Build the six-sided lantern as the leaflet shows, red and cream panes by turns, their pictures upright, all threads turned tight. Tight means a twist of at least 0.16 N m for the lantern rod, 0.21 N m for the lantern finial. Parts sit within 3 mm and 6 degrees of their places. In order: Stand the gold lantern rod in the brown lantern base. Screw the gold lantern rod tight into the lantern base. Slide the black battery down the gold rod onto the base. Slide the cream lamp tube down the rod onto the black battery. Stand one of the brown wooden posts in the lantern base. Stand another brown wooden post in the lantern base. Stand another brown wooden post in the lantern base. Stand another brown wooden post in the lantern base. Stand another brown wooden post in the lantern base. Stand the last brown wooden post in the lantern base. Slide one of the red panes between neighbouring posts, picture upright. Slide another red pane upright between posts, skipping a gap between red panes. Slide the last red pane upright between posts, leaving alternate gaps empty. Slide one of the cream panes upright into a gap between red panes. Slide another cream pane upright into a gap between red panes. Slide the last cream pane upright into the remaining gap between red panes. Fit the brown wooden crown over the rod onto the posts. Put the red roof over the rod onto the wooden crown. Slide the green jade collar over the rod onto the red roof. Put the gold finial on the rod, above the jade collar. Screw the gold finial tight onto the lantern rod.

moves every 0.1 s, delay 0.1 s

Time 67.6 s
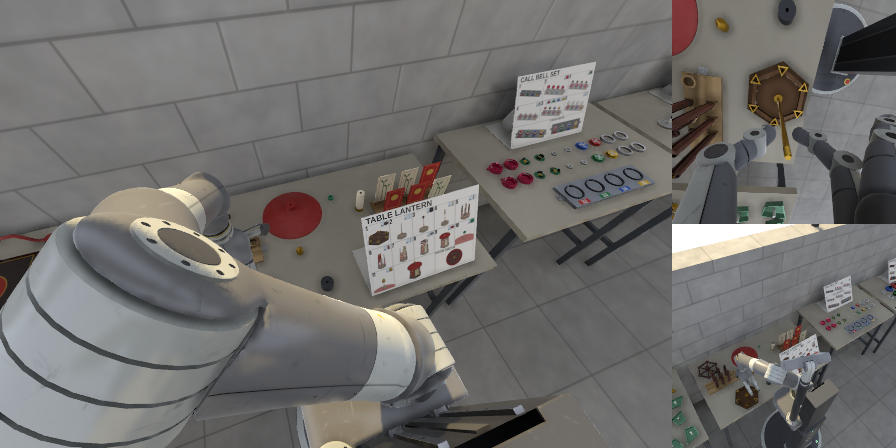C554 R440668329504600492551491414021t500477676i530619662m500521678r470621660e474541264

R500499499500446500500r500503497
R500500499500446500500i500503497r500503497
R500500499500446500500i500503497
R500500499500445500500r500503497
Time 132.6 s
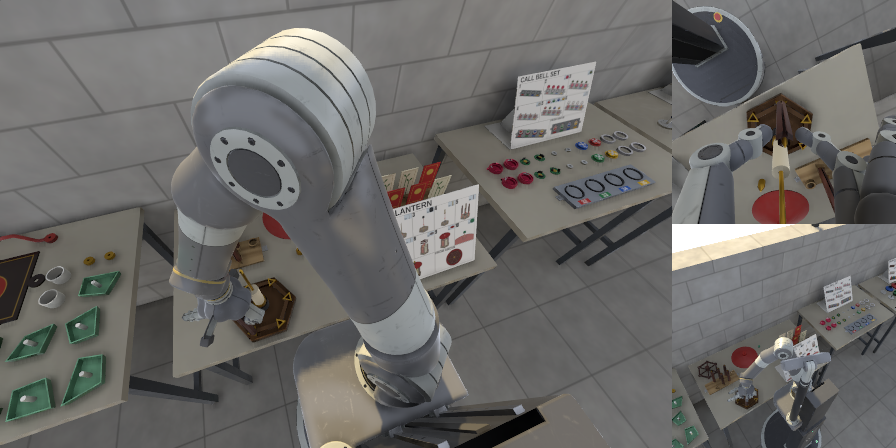C554 R436684307495600501402495518030t500472675i530623658m500526678r470620661e493533294

R499479501t500499500m500501500
R497469505501502500500i500503497
R493463510500504500500
R486465517500508500500
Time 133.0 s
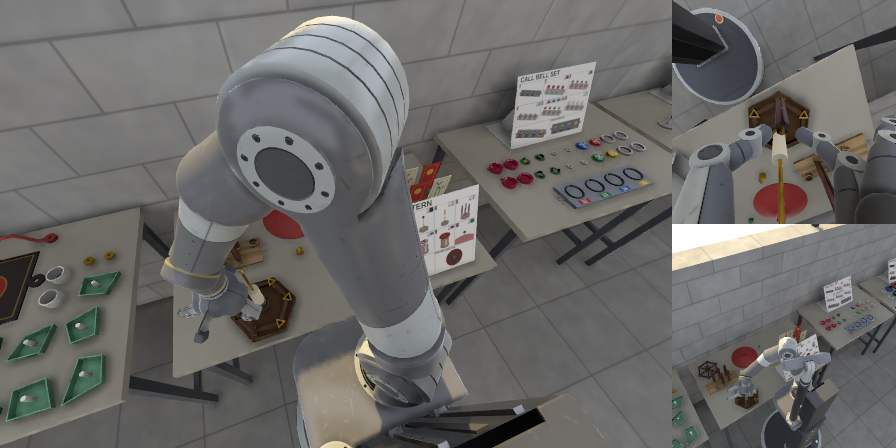C554 R435676308494600502402494519031t500471675i530622659m500526678r470624658e499530291

R479470526500511500500
R472479534500514500500
R468486540500517500500
R466492543500519500500e472512516
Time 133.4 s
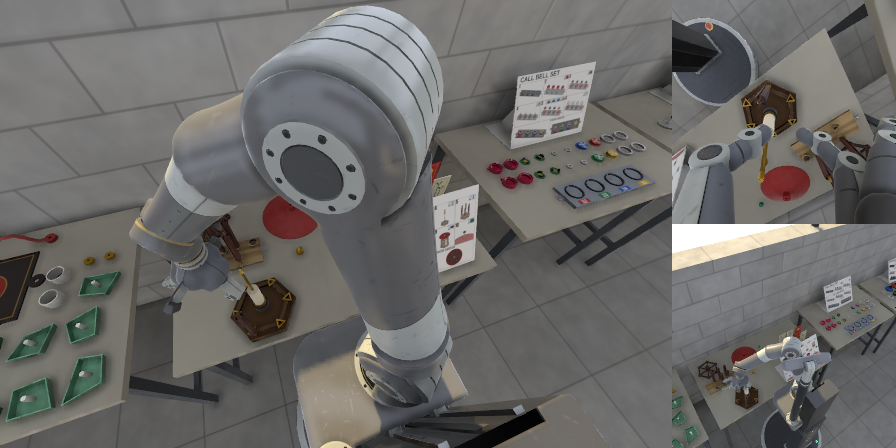C554 R427662319494600503407494535032t500471675i530622659m500527678r470624657e501529291

R466496543500519500500
R465500542500518501500
R466503543501518501500
R466503544501518501500
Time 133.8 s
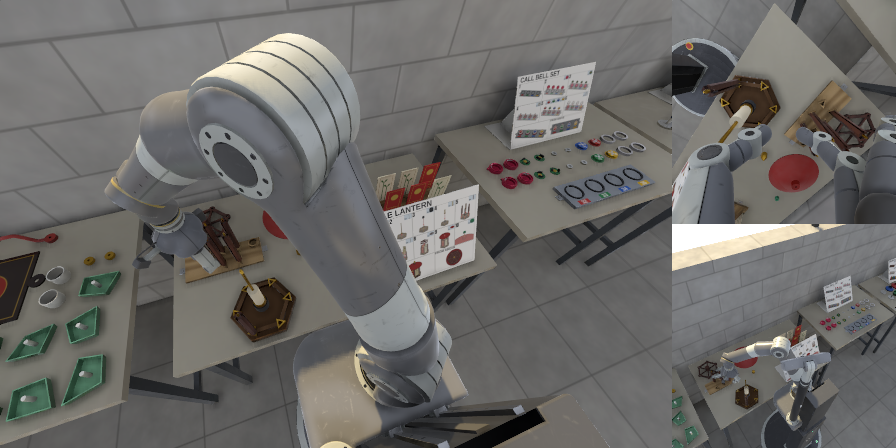C554 R411660338496600503421495560032t500471675i530622659m500527678r470624657e488536300

R465503542501518501500
R466503543501518501500
R466504543501518501500
R466507542501518501500
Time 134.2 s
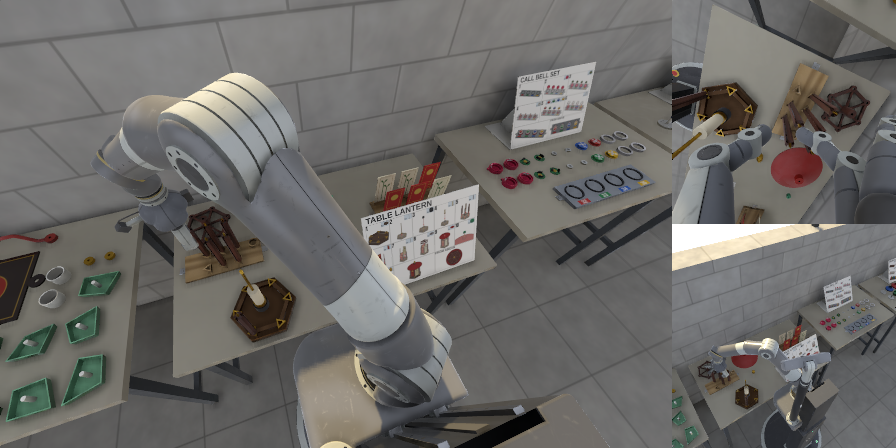C554 R396662357497600505441494581032t500471675i530622659m500527678r470624657e474548309

R468512539501517501500
R475517530501513501500
R483520521501509501500
R491518511501505502500
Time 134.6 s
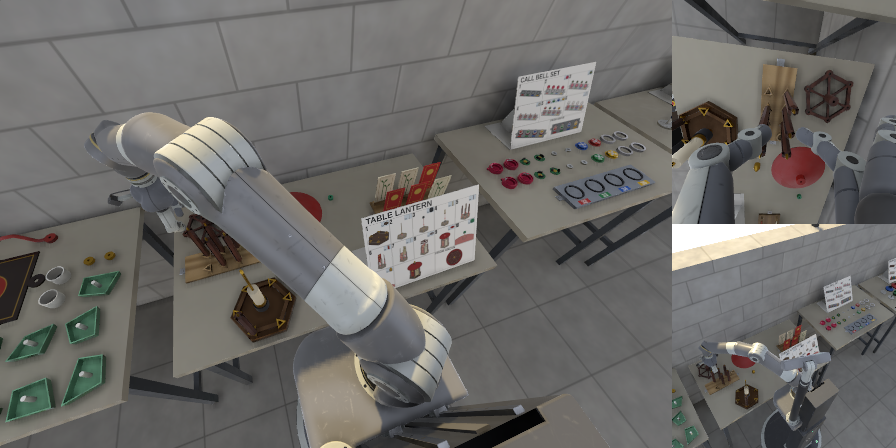C554 R383667374499600506463494593032t500471675i530622659m500527678r470624657e461565317

R496514504
R499509501501500501500
R500506500
R500503500
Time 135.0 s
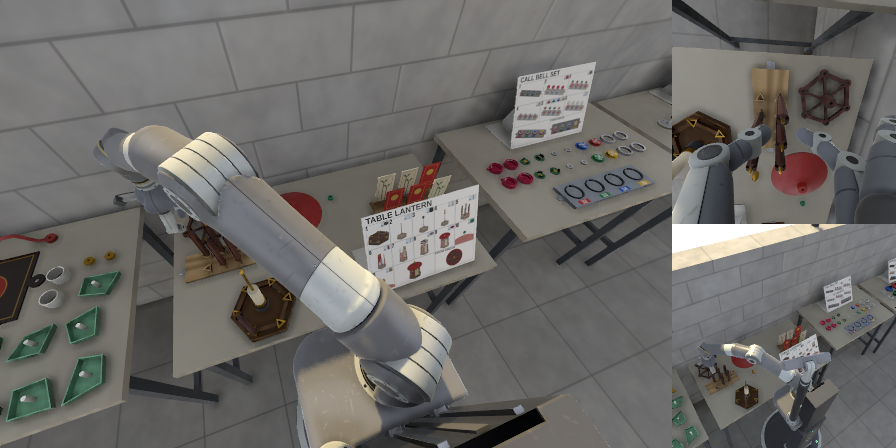C554 R380673377498600506468493594032t500471675i530622659m500527678r470624657e457571319

R500501500
hold
hold
R500509500
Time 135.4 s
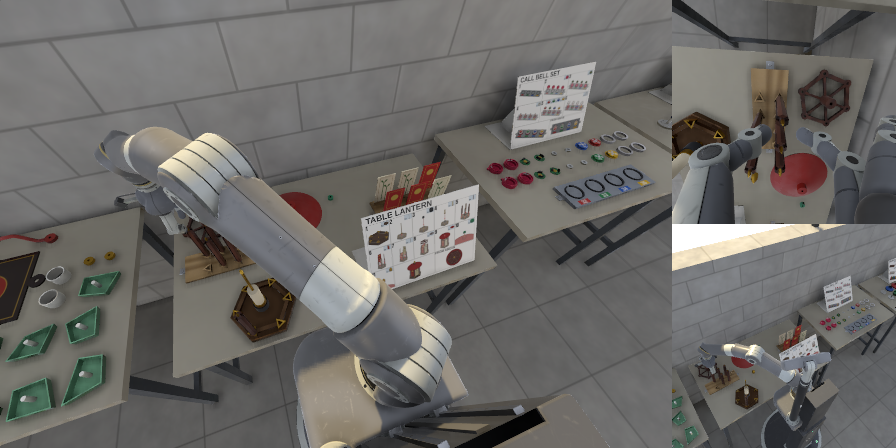C554 R379674377498600507467493594032t500471675i530622659m500527678r470624657e457571319

R500518500
R500522500
R500521500
R501518500
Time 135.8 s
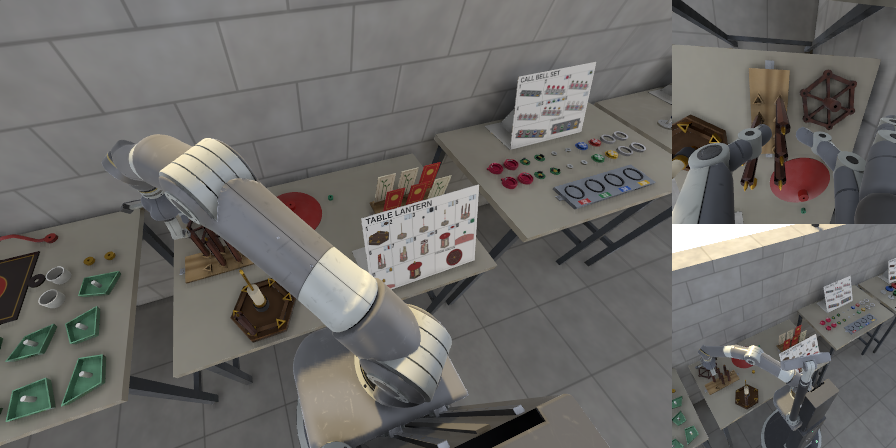C554 R379682377498600507467493594032t500471675i530622659m500527678r470625657e456574320

R501512500t500503500i500502498m500496500
R500507500t500511500m500489500
R500505500m500489500
Rt500501500m500499500
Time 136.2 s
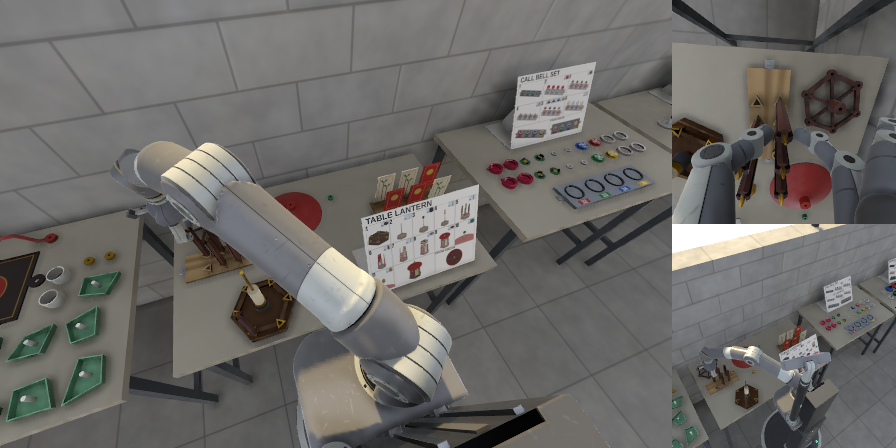C554 R379687377498600507467493594021t500476675i530622660m500521678r470625657e455577321

Rt500503499i500502498m500493497r500498502
Rt500509496i500498501m500482492r500494505
Rt500516494i500495504m500474489r500493506
Ri500493505m500477490r500493506
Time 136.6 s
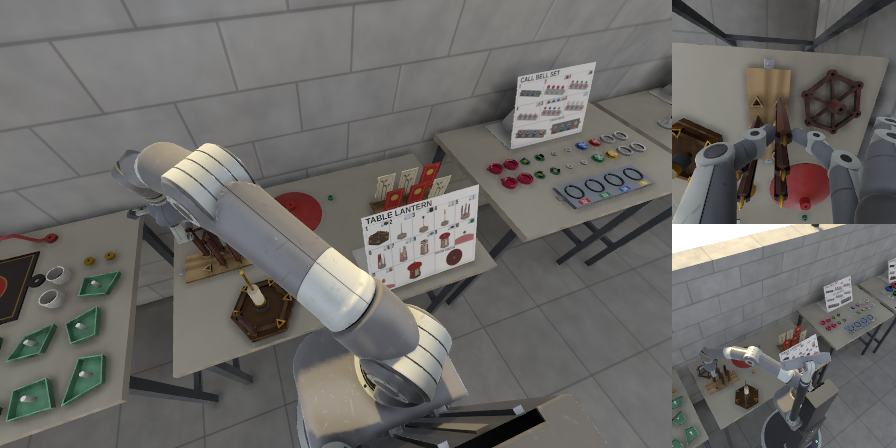C554 R379687377498600507467493594017t500478675i530618663m500518677r470621660e455577321

Rt500517494i500495504m500477490r500492506
Ri500496502r500492506
Ri500499501r500492506
R500497500t500516494m500476490r500492505
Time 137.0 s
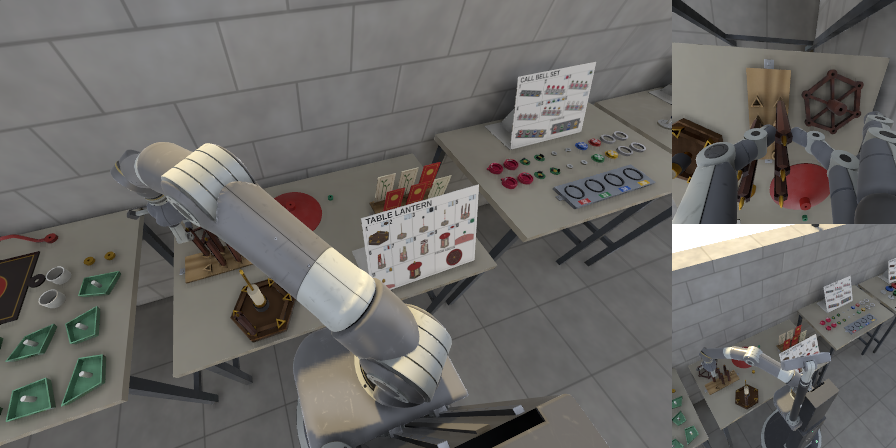C554 R379687377498600507467493594016t500479675i530609670m500518677r470612667e455577321

R500488500i500495503r500495503
R501477500i500497502
R501463500r500496502
R501451499i500498501r500495503
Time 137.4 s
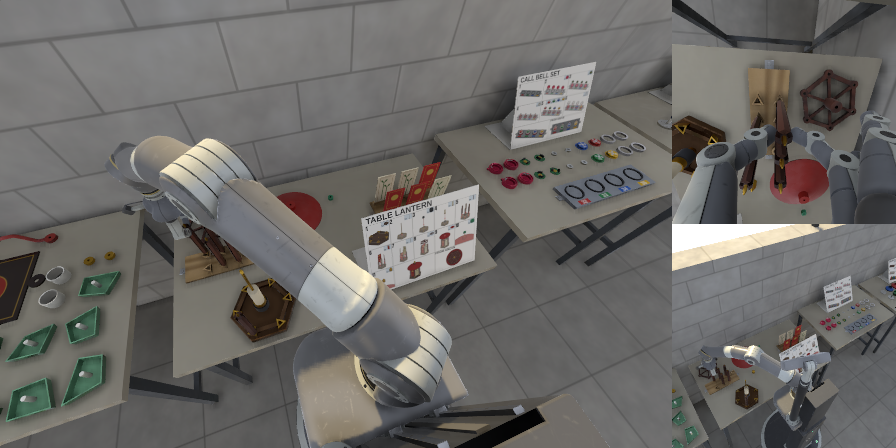C554 R380680377498600507467493594016t500479675i530606671m500518677r470606671e456574320

R503445497i500499500
R506445494r500496502
R509445490i500498501r500498501
R513448486i500495502
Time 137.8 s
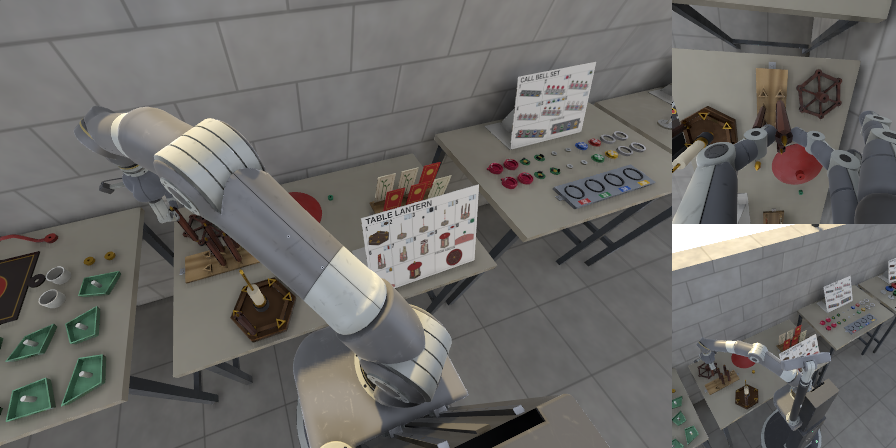C554 R381656376497600507468492594016t500479675i530605672m500518677r470600674e461564316

R518455481i500495503r500498500
R523465476
R529477471i500496502r500498501
R533487466i500498501r500497501
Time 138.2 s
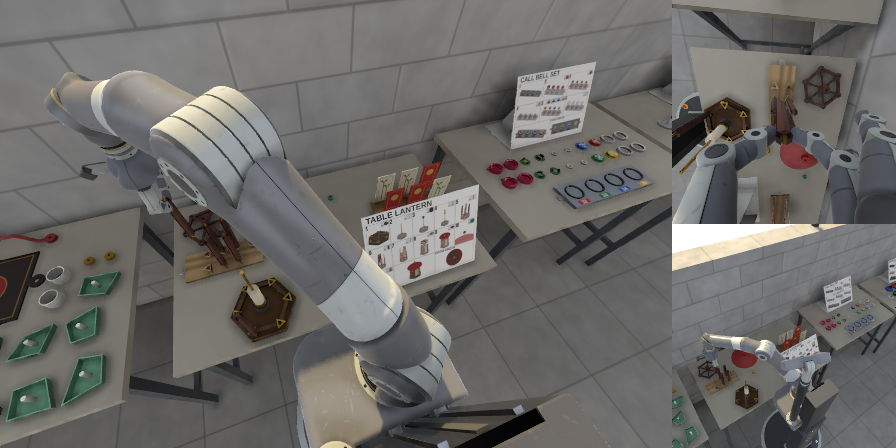C554 R390638367497600507468492594016t500479675i530600674m500518677r470598675e471550309

R538494464
R542499464i500499500r500497501
R546501466
R548501470
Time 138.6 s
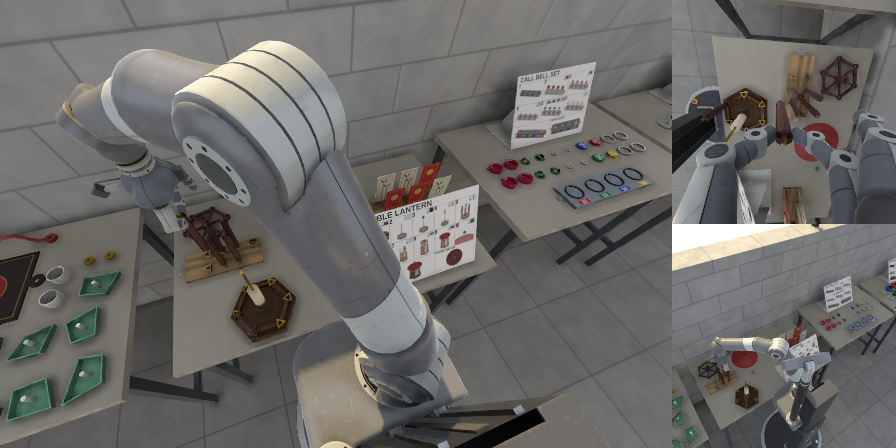C554 R408636351497600507467492594016t500479675i530597676m500518677r470595676e487536297

R551501476i500498501
R553501480
R554502485
R553504488499499499500
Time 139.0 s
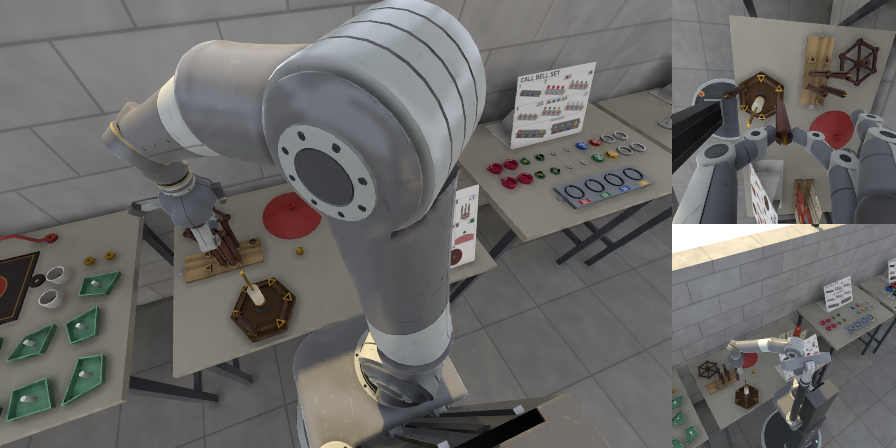C554 R431637341497600507467492594016t500479675i530595676m500518677r470594676e506527288

R549511491
R543521493
R535533495
R528543496
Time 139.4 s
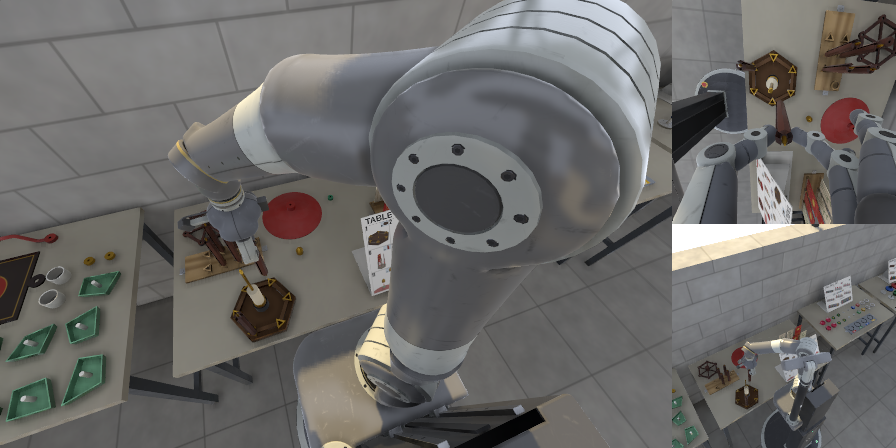C554 R451644337497600507466493594016t500479675i530595677m500518677r470594676e520525281

R520550497
R513551498
R508547499
R505539499500500500500
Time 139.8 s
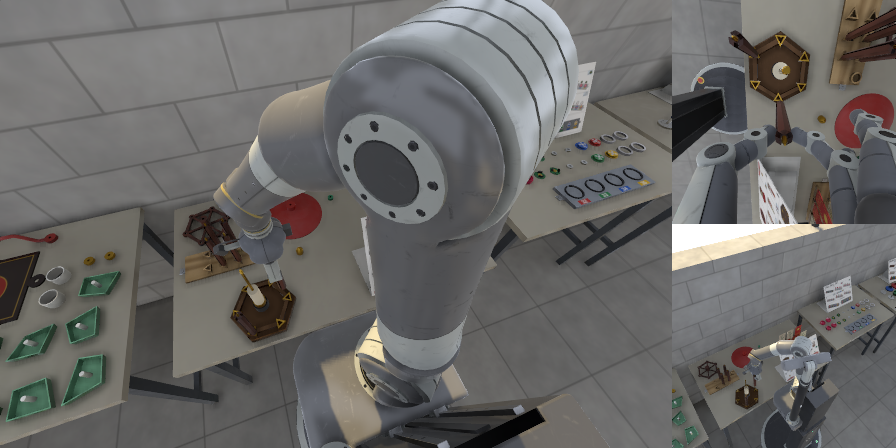C554 R459666336498600506466494594016t500479675i530595677m500518677r470594676e515526285

R502527499
R500518500
R500510500
R500505500
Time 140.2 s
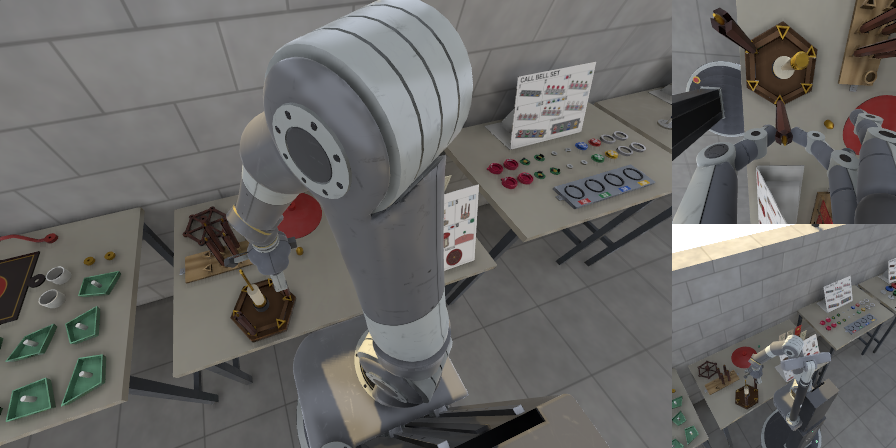C554 R460677336498600506466494594016t500479675i530595677m500518677r470594676e505528292

R500502500
R500501500
hold
hold
hold
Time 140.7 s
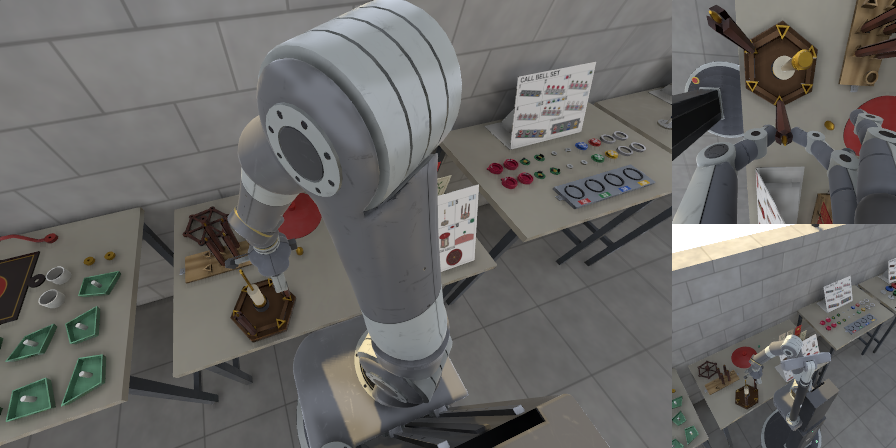C554 R460678336498600506466493594016t500479675i530595677m500518677r470594676e504529293

R501505499
R501510499
R500510500
R500506500
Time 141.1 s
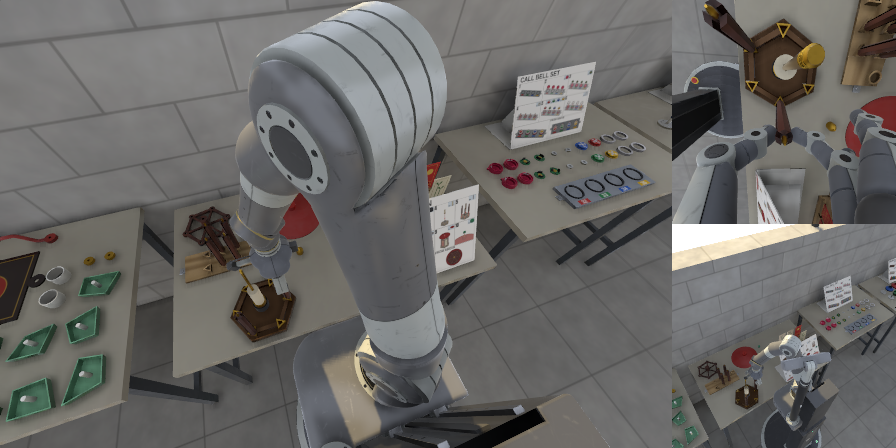C554 R460681336498600506466493594016t500479675i530595677m500518677r470594676e502529294

R501503500500500501500
hold
hold
hold
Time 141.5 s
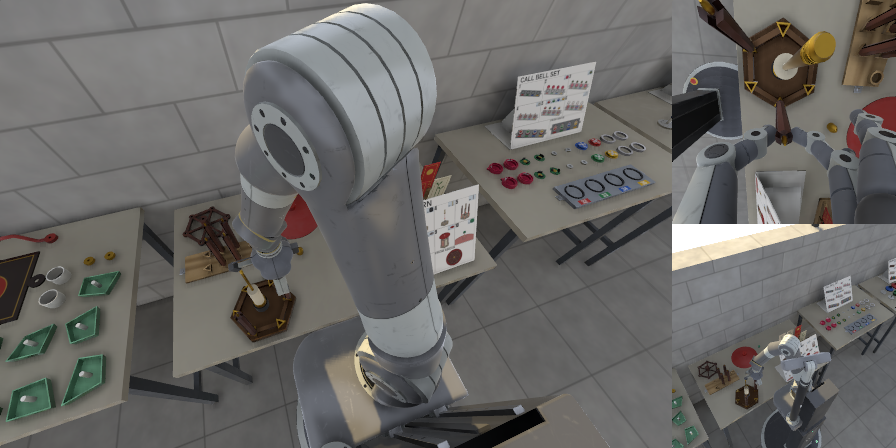C554 R460683336497600506466493594016t500479675i530595677m500518677r470594676e501530295

R499502499
R500505500
R500505500
R500504500t500512495m500482493
Rt500504499m500494498
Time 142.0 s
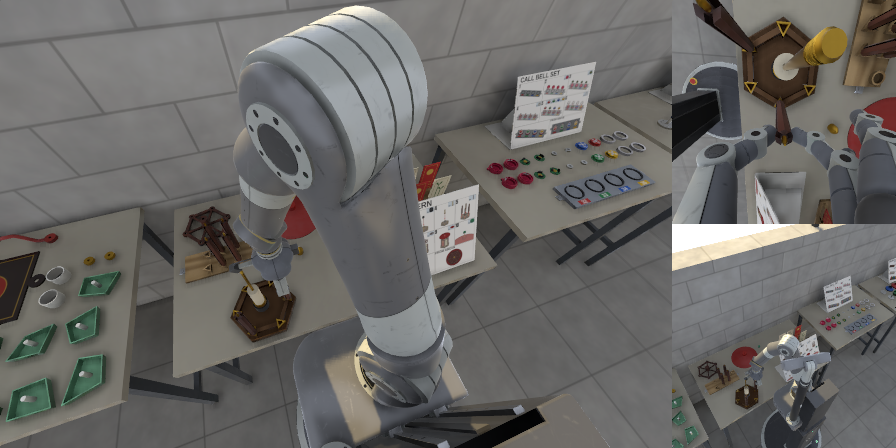C554 R460684335497600506466493594016t500479675i530595677m500518677r470594676e500531296

Rt500499500m500501500
Rt500498500m500502500
Rt500496500m500503500
Rt500496500m500503500
Rt500496500m500503500
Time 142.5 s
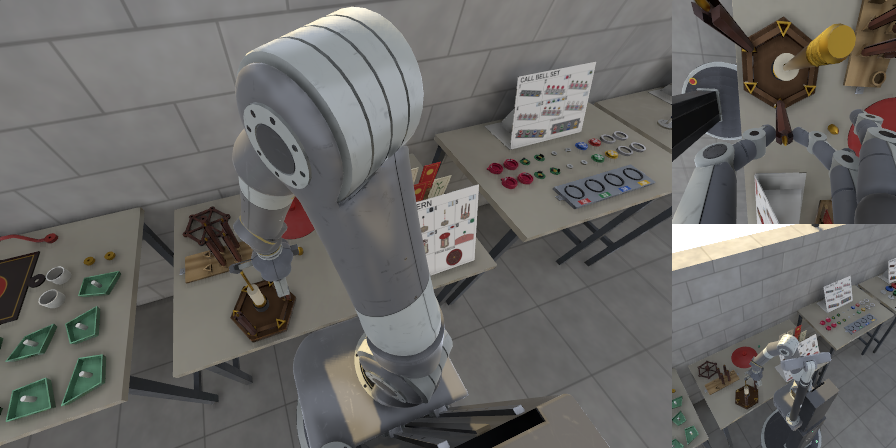C554 R460685335497600506466493594021t500476675i530595677m500521678r470594676e499531296

Ri500512493m500503500r500513494
Ri500517491r500520489
Ri500519489m500502500r500523486
Ri500517488
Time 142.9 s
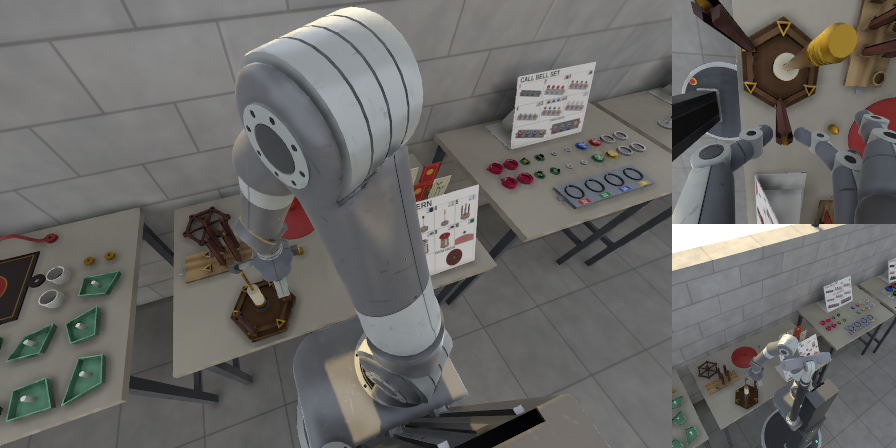C554 R460685335497600506466493594028t500473675i530604672m500524678r470605671e499531296

Ri500511491r500511491
Ri500509492r500506494
R500499500i500506495r500505496
R500497500
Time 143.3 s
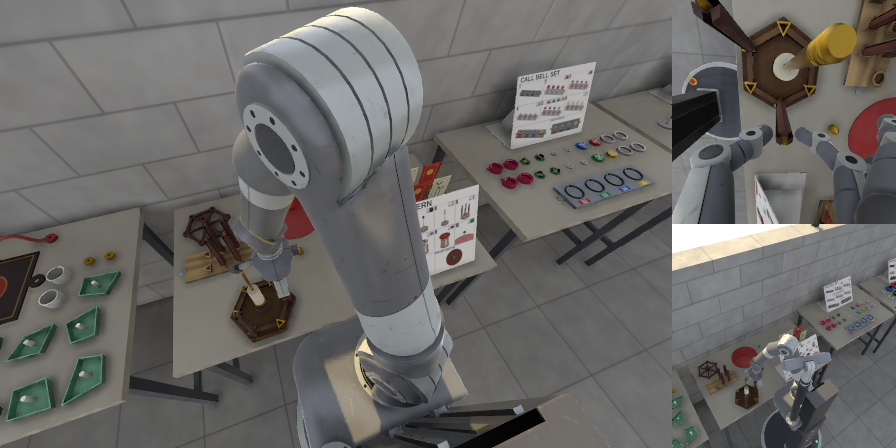C554 R460685335497600506466493594029t500473675i530621660m500525678r470621660e499531296

R500489500
R499479501t500498500m500502500
R495467503500497500500
R488461506500494499500m500501500
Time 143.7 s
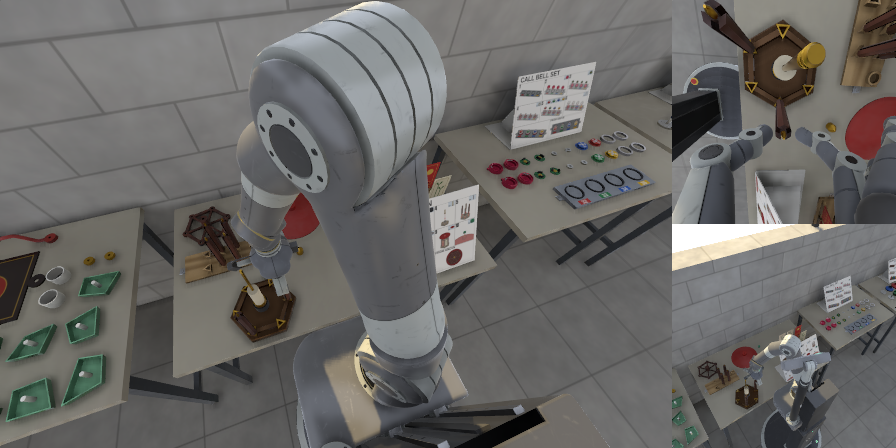C554 R460680336497600506466493594030t500472675i530625657m500526678r470625657e503529293

R477464512500490499500
R467471517500485499500
R459480523499480499500
R453488526499477500500e471511517
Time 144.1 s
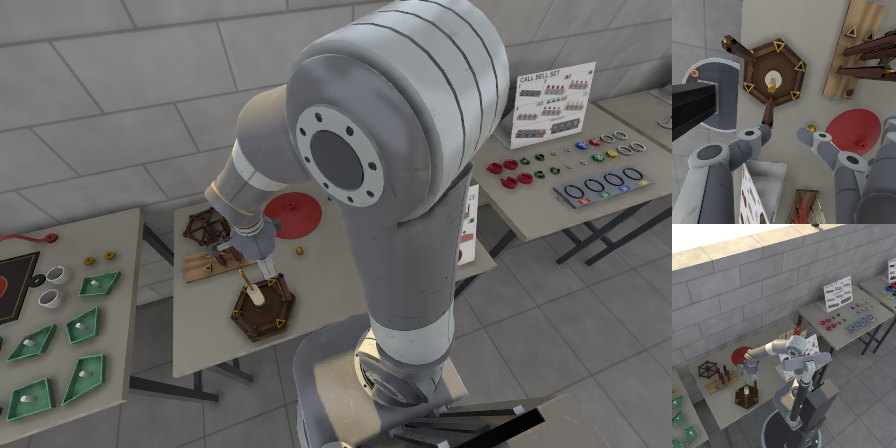C554 R450664340496600506452493587033t500471675i530624657m500527678r470625657e508527290

R449495527500476500500e466515521
R448499526501476500500
R449502527500476501500
R450505527500476501500
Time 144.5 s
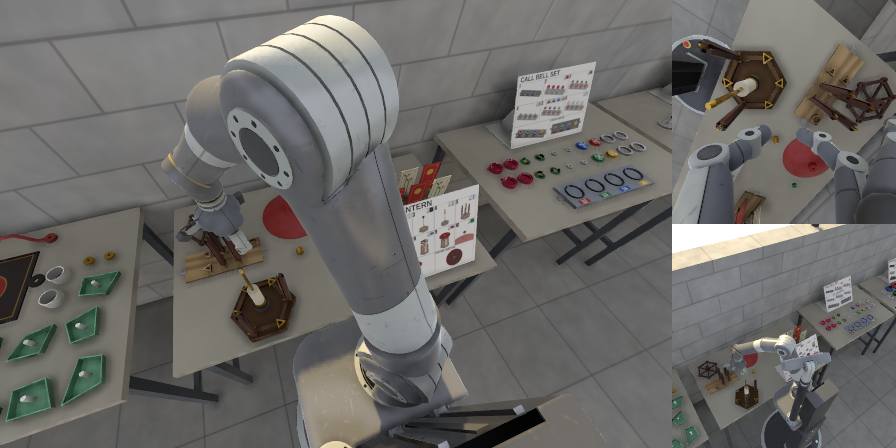C554 R428660352496600504424494564033t500471675i530624657m500527678r470625657e494533299

R450508527501477501500
R452511525501478501500
R461517520501482501500
R472521516501487501500
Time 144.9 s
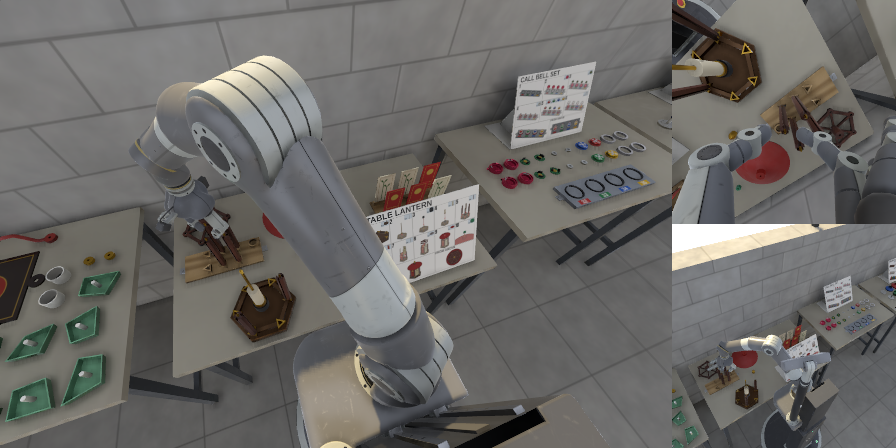C554 R406664363495600502406495533033t500471675i530624657m500527678r470625657e480546312

R484519509500492501500
R494516504
R499511501501499502500
R500506500
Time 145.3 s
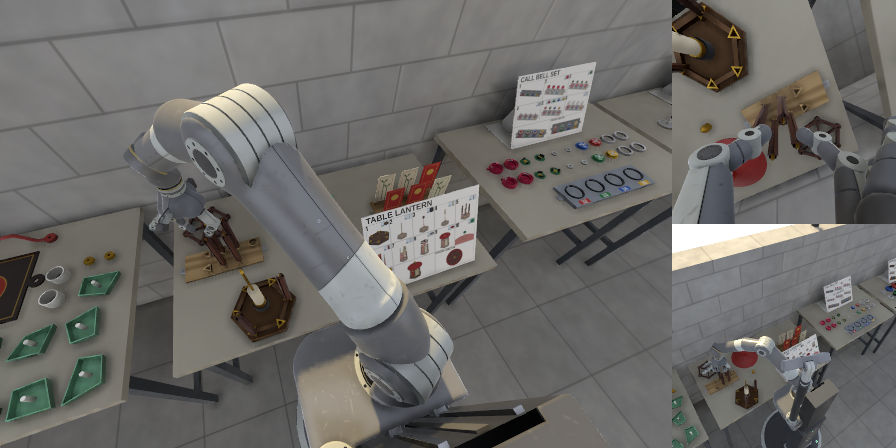C554 R398672368495600501402495520033t500471675i530624657m500527678r470625657e472555319

R501502500
R501501500
hold
hold
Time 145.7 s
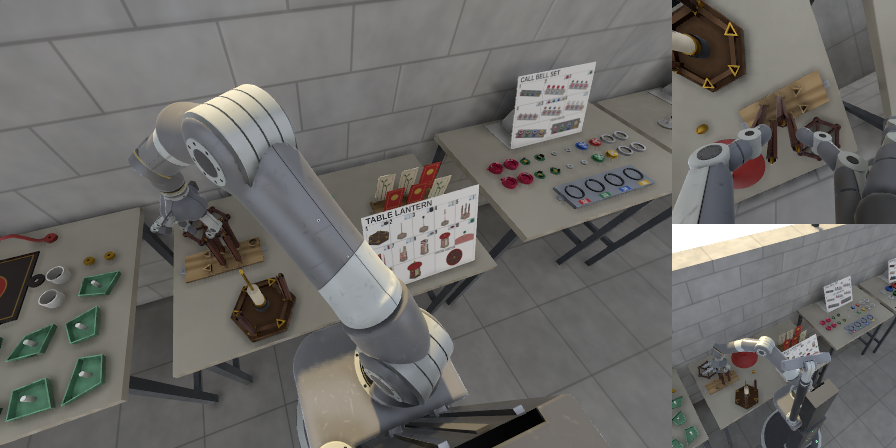C554 R398674368494600501402493519033t500471675i530624657m500527678r470625657e472555319

R500509500
R500518500
R500522500
R500521500
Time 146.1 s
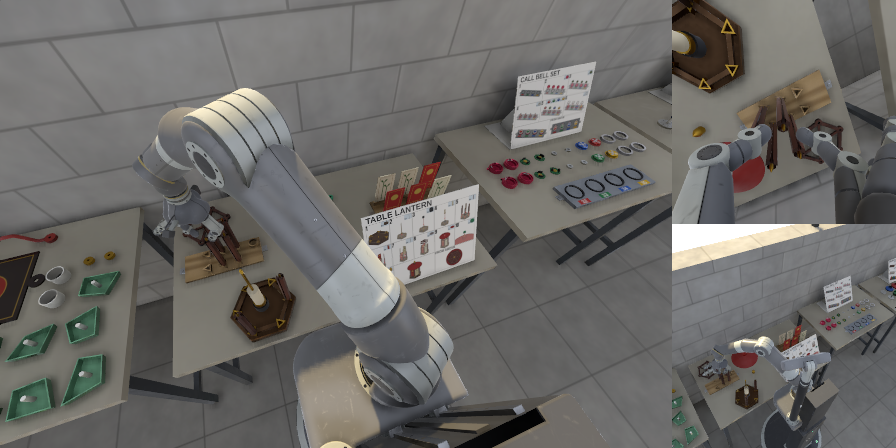C554 R398679368494600501402494519033t500471675i530624657m500527678r470625657e471556320

R501517499
R500512499t500503500m500496500
R500508500t500511500m500489500
R500505500m500489500
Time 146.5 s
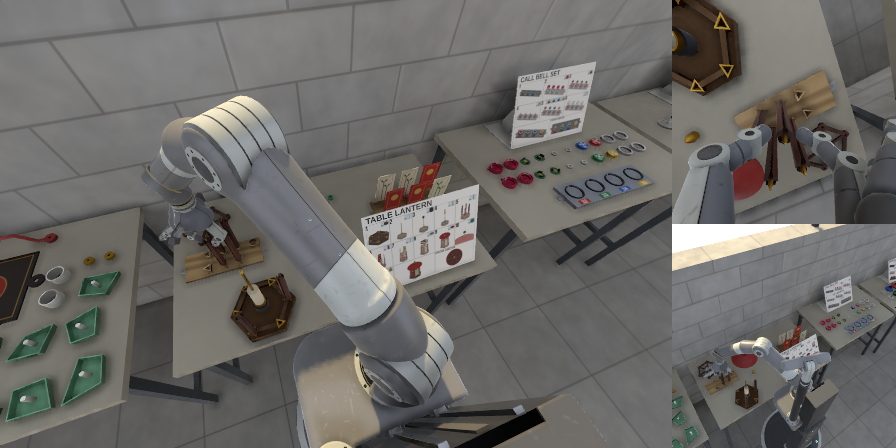C554 R398686368494600501402494519030t500472675i530624657m500525678r470625657e469560322

Rt500504500m500498500
Rt500503499i500498502m500493497r500498501
Rt500509496i500493506m500482492r500495504
Rt500515493m500474488r500493506
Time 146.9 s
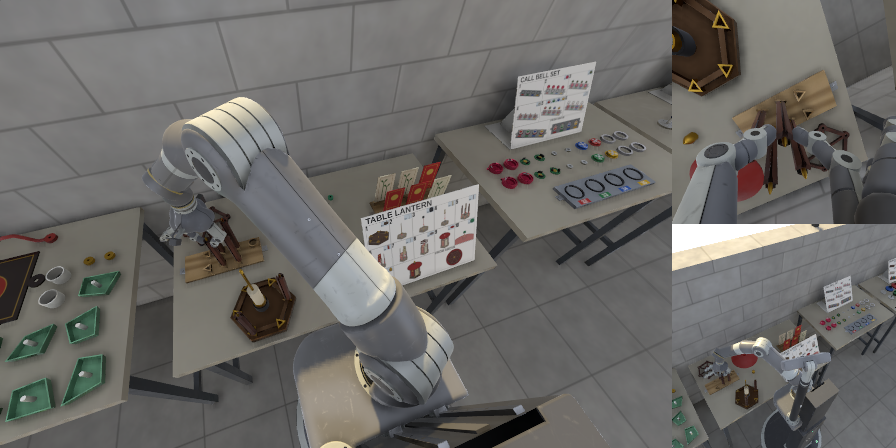C554 R397687368494600501402493519018t500478676i530624658m500520678r470623658e469560322

Ri500492506r500492506
Rt500516494i500492506m500475490r500492506
Ri500492506r500492506
Ri500492505r500492505
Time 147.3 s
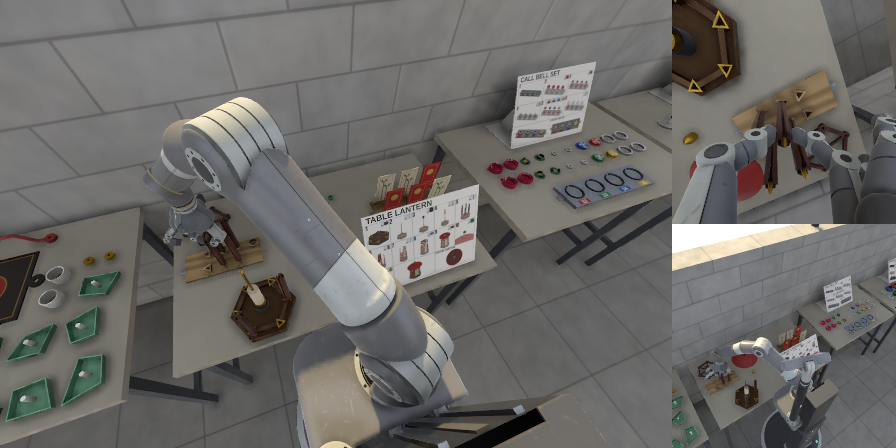C554 R398687368494600501402493519016t500479675i530614666m500518677r470614665e469560322

R500497500t500515494i500492505r500492505
R500487500i500492505r500492505
R501476499500501500500i500492505m500476489r500492505
R502468497500503500500i500493504r500492505
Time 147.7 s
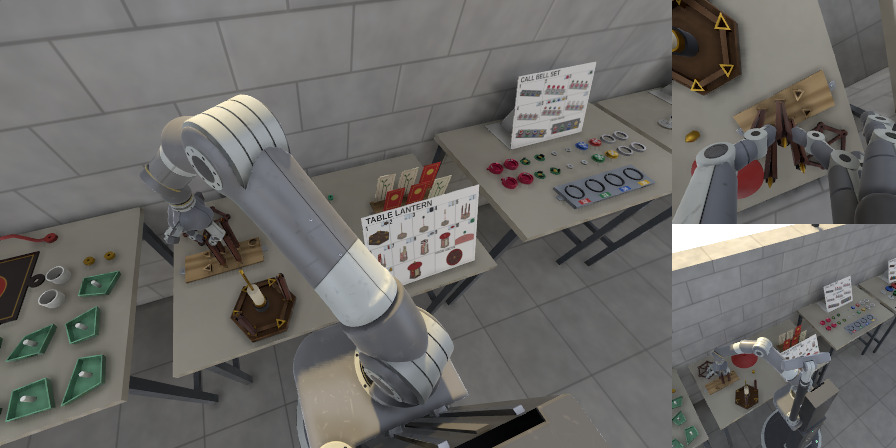C554 R398683368493600501402493519016t500479675i530604672m500518677r470605671e470559321

R504465492500505499500
R508469482500511499500
R513476472500518500500i500498501r500499500
R518484462500524500500
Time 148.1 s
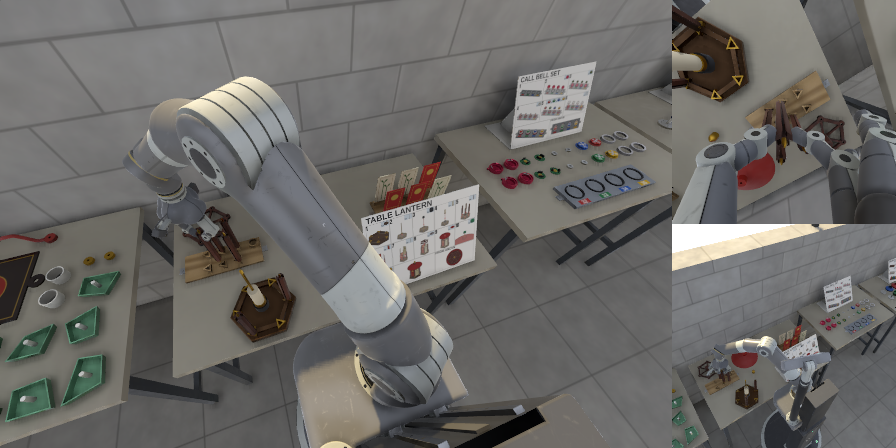C554 R400669362494600503406493532016t500479675i530599675m500518677r470598675e474551315

R521491455499528499500
R522497453499529499500i500498500r500498501
R522501453500529499500
R522505453500530499500
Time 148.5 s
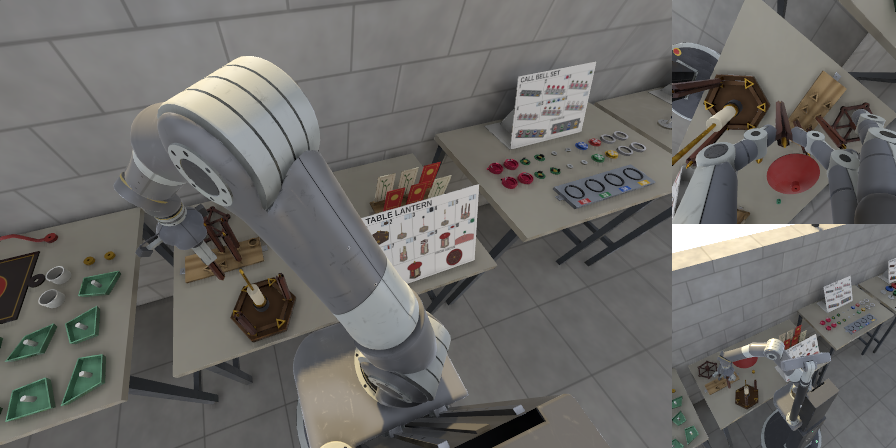C554 R410666342495600505428493569016t500479675i530596676m500518677r470597676e481540300

R521509455499529500500i500498501r500498500
R517515463499524500500
R513519472499517499500
R507519484499510499500
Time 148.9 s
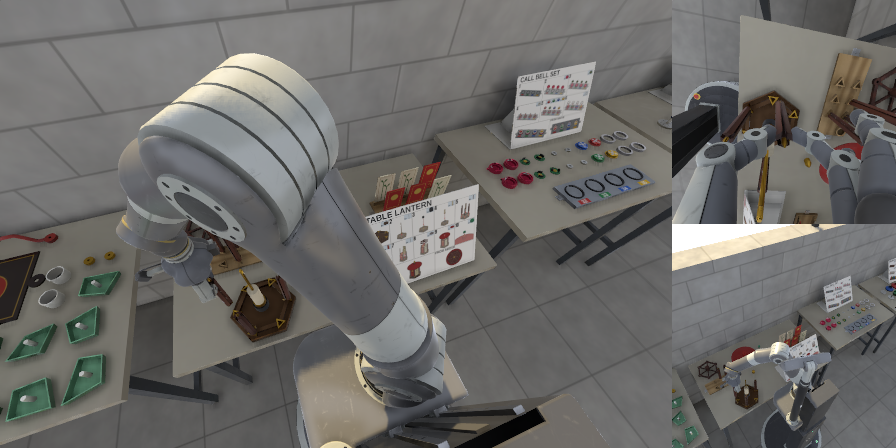C554 R418671324497600506461493592016t500479675i530595676m500518677r470594676e485535289

R503517493500504499500
R502511498
R501506500500500500500
R500503500
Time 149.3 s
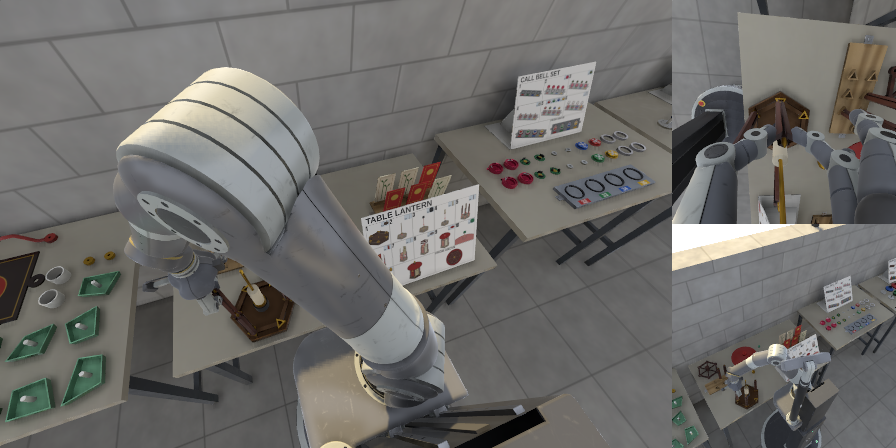C554 R420678321499600506467494594016t500479675i530594677m500518677r470594676e482537288

hold
hold
hold
hold
R500505500
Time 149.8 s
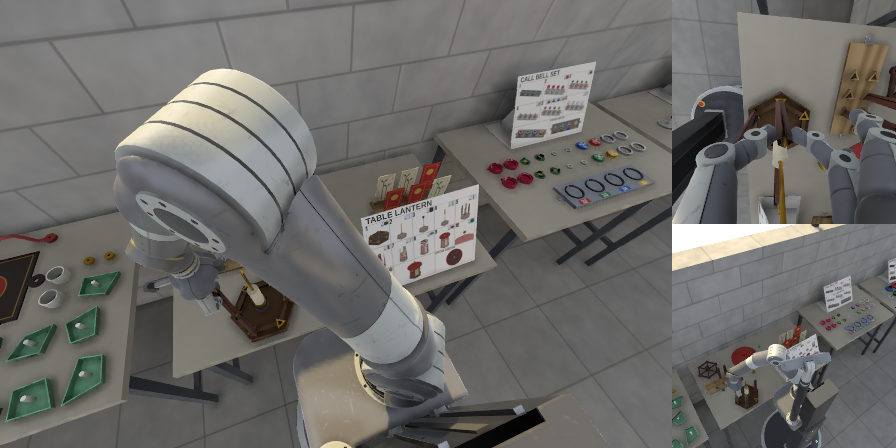C554 R420678321498600506467494594016t500479675i530594677m500518677r470594676e482537288

R500510500501500500500
R500510500
R500506500
hold
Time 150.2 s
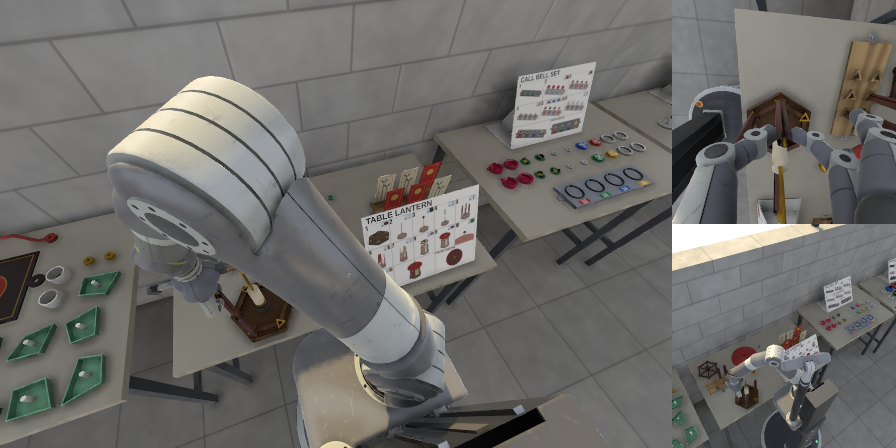C554 R420682321499600507467493594016t500479675i530594677m500518677r470594676e480538289

hold
hold
R500503500
R500506500
R500506500
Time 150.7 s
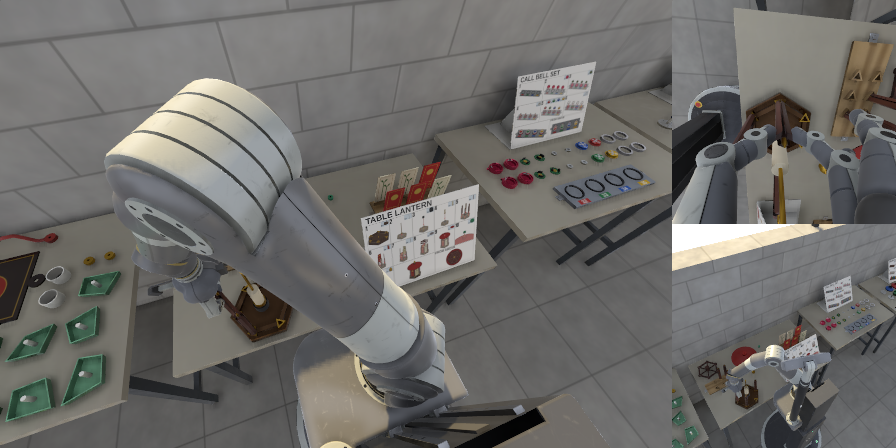C554 R419683321498600507467493594016t500479675i530594677m500518677r470594676e479539289

R501504500t500512496m500482493
Rt500504499m500494498
Rt500499500m500501500
R500501500t500498500m500502500
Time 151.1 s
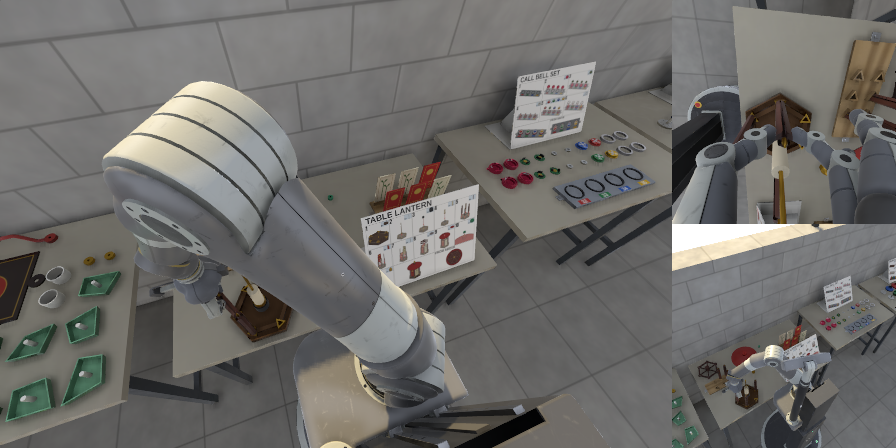C554 R420684321498600507467493594017t500478675i530594677m500519678r470594676e477539289

Rt500496500m500502500
Rt500495500m500503500
Ri500502499m500504500r500502499
Rt500498500i500513494m500504500r500512494
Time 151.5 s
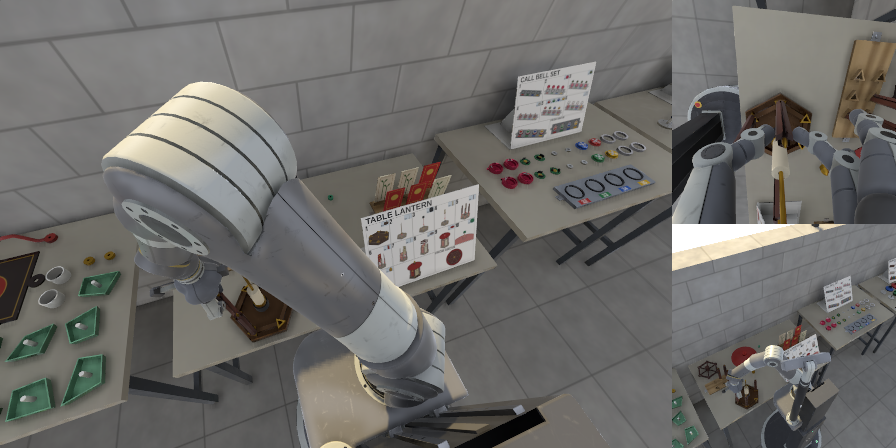C554 R420685321499600507467493594024t500474675i530594676m500522678r470594676e477539289

Rt500499500i500517491r500520489
Ri500517490
Ri500514490m500501500r500514490
Rt500499500i500513490r500511491
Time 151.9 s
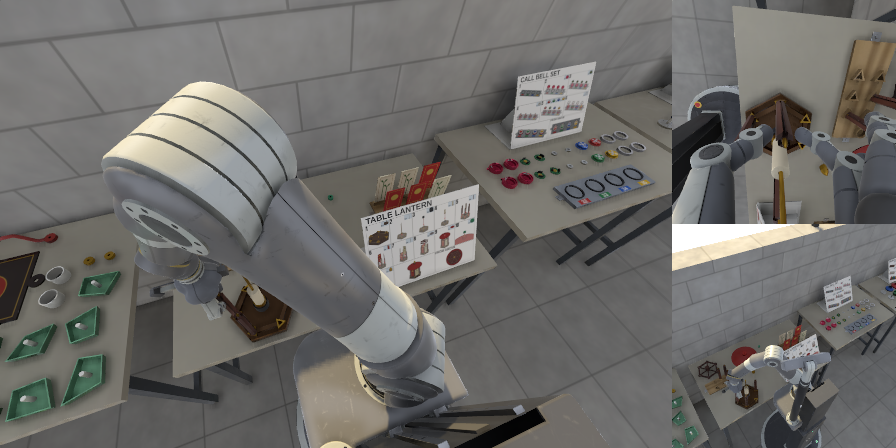C554 R420685321498600507467493594029t500473675i530611667m500525678r470613666e477539289

Ri500511491r500509493
R500499500r500507495
R500497500r500503498
R500489500r500501499
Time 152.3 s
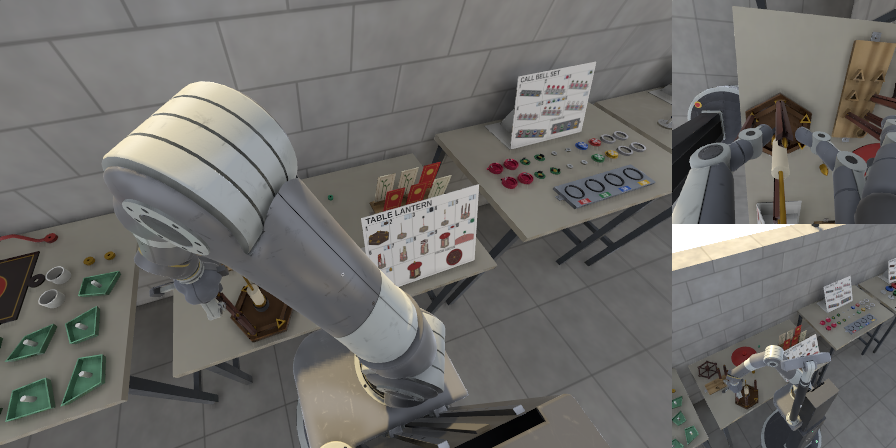C554 R420684321498600507467493594030t500472675i530623658m500526678r470624657e478539289

R500479501t500499500m500501500e512492492
R498469505r500501499
R495462511
R492464521m500501500
